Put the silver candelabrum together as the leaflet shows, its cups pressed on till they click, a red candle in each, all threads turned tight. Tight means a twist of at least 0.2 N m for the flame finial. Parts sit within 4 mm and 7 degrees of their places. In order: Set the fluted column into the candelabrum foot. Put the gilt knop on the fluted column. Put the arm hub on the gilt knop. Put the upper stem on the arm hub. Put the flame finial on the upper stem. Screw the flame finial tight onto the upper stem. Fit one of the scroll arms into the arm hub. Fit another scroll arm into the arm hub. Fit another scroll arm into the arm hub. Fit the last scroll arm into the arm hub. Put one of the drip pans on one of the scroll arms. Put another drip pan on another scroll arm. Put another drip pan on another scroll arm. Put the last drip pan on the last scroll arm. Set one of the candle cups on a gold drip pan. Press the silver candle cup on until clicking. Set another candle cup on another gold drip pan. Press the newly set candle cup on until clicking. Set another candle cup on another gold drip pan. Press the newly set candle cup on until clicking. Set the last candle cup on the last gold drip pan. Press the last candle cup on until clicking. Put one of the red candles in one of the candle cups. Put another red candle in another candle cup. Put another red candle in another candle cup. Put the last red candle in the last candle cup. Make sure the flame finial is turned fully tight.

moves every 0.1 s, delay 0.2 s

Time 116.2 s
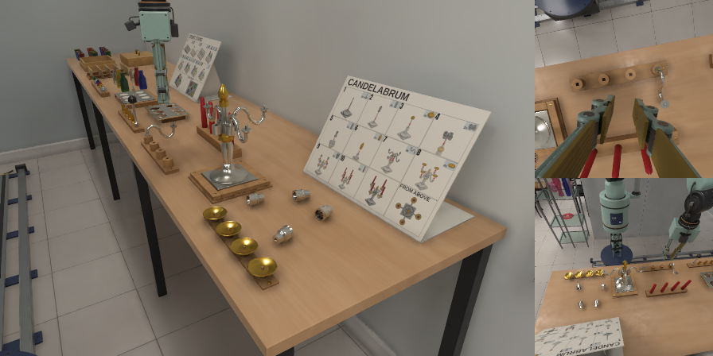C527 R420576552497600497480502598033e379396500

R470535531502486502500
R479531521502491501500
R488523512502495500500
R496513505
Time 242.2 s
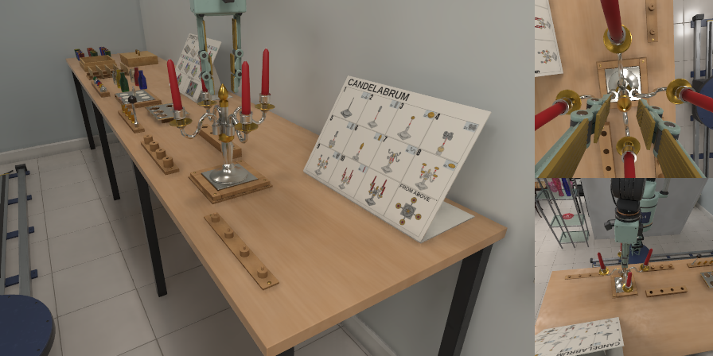C527 R473557496499600500404499471047e387393483

hold
R500500500
R500500500500500500460
R500500500500500500460
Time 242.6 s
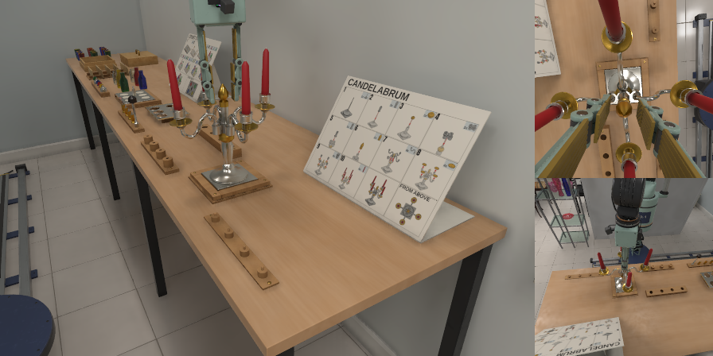C527 R473561496500600500404500471047e388395483

R500500500500500500460
R500500500500500500463
hold
hold
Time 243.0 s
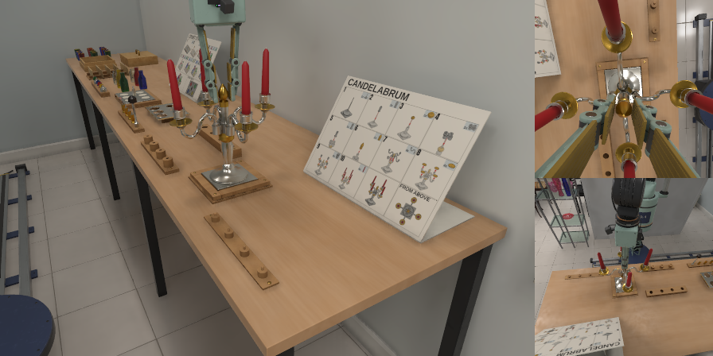C527 R473561496500600500404500471029e388395483

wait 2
R500500500500507500500
R500500500500513500500
R500500500500517500500
R500500501500518500500
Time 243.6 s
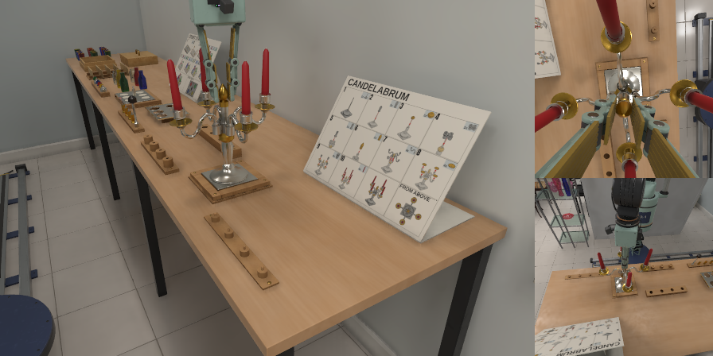C527 R473561496500600500403500475025e388395483

R500500500500514500500
R500500500500509500500
R500500500500507500500
R500500500500507500500
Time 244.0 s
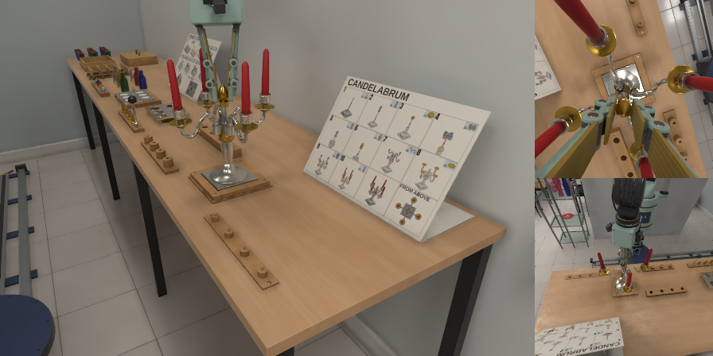C527 R473561496500600500400500496025e388395483

R500500500500507500500
R500500500500508500500
R500500500500512500500
R500500500500516500500
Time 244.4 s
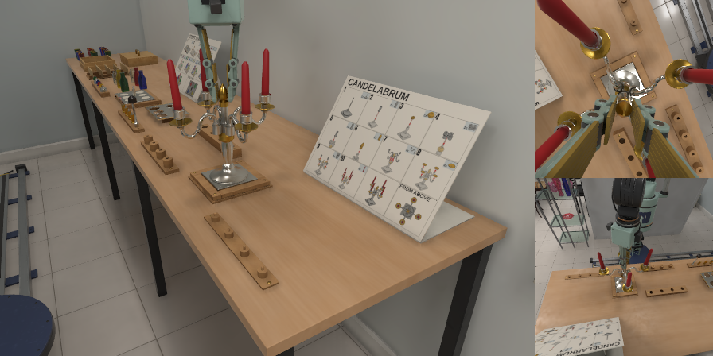C527 R473561496500600500400500507025e388395483

R500500500500518500500
R500500500500519500500
R500500500500518500500
R500500500500516500500
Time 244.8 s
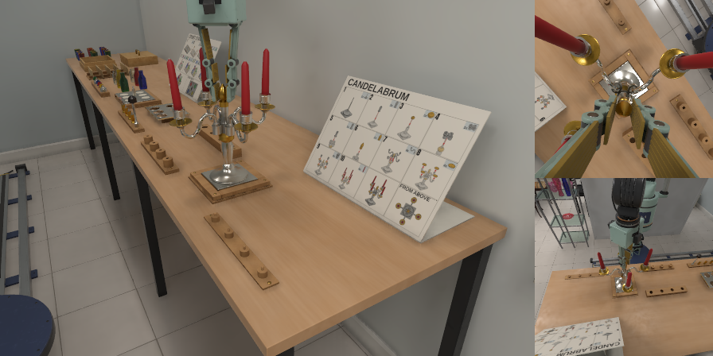C527 R473561496500600500404500528025e388395483

R500500500500510500500
hold
hold
R500500500500500500517
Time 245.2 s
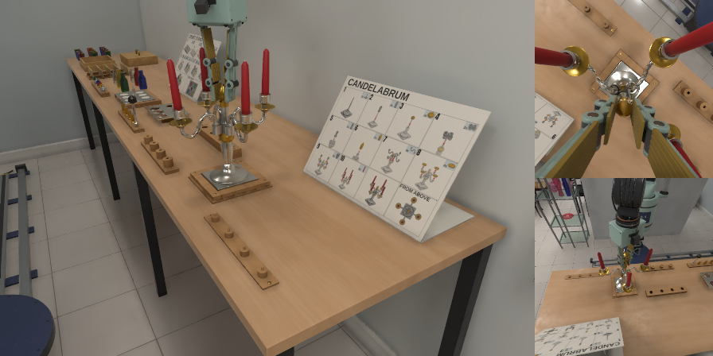C527 R473561496500600500412500548025e388395483

hold
hold
hold
hold
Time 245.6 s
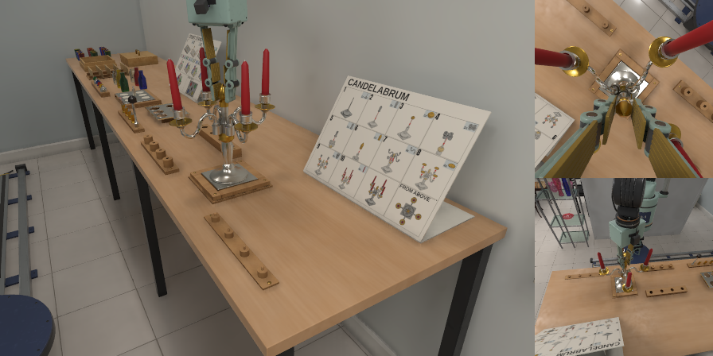C527 R473561496500600500413500549034e388395483

hold
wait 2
R500488500
R500475500
R500464500
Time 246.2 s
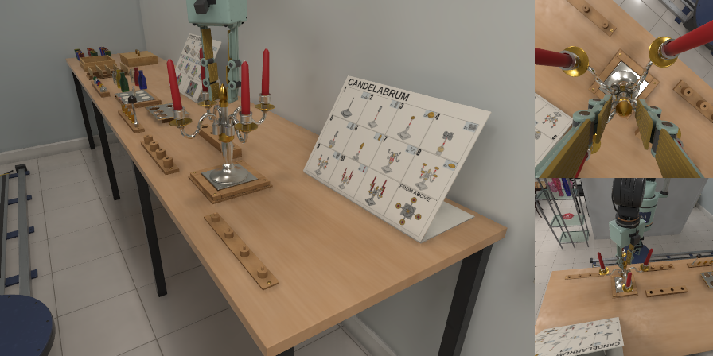C527 R473560496500600500413500549042e388395483

R500460500
R500454500
R500449500
R500450500
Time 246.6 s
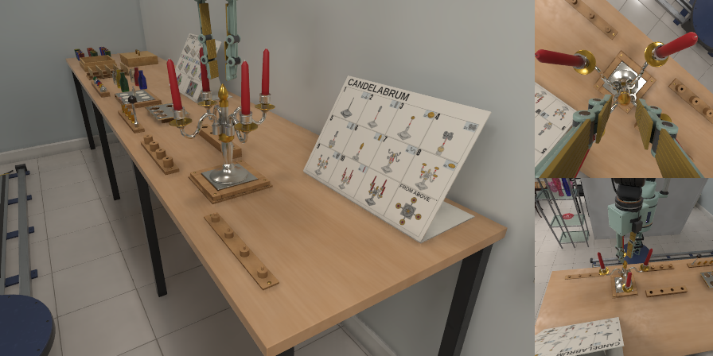C527 R473544496501600500413501549042e381388482

R500454500
R500464500
R500476500
R500490500
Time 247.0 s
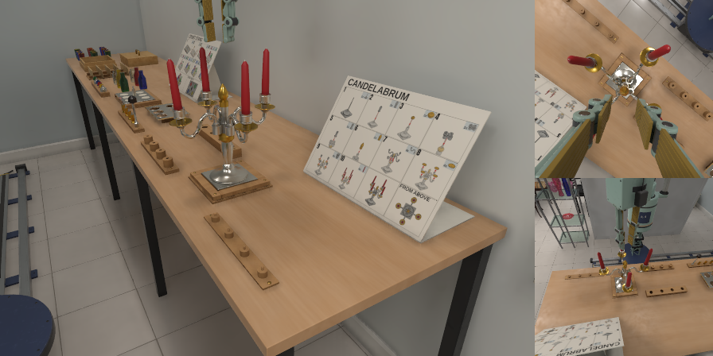C527 R473522496501600500413501549042e372379481

R500497500
hold
hold
hold
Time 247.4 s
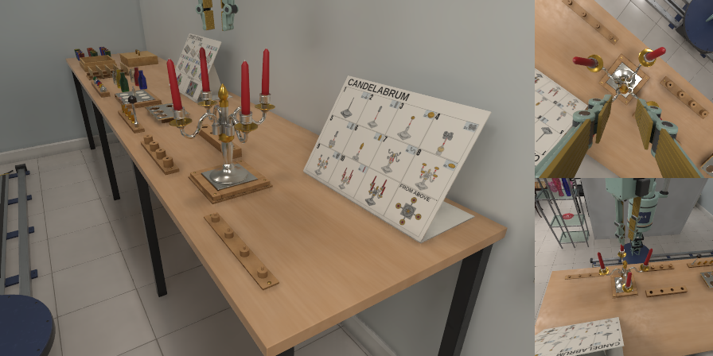C527 R473518496500600500413500549042e370377481

hold
hold
hold
hold
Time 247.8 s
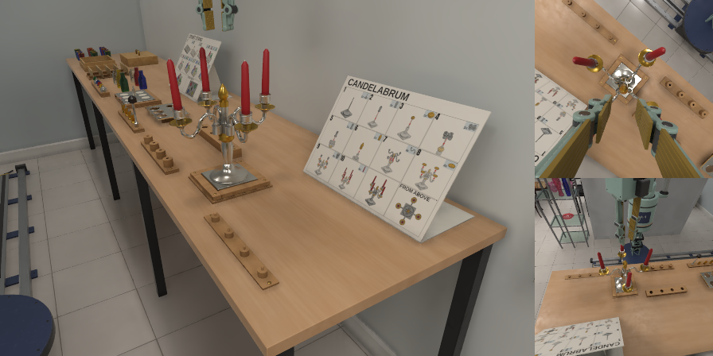C527 R472518496500600500413500549042e370377481

hold
hold
hold
hold
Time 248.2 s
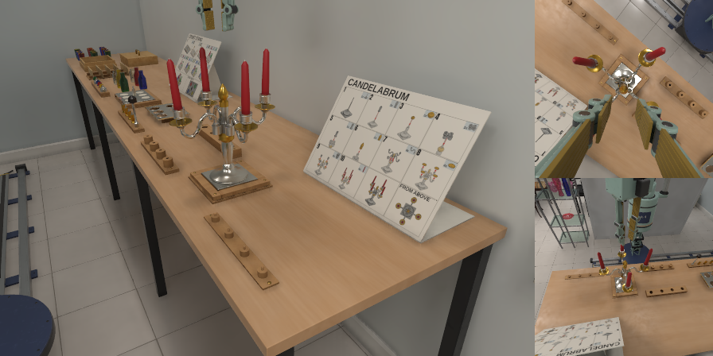C527 R472518496500600500413500549042e370377481

done
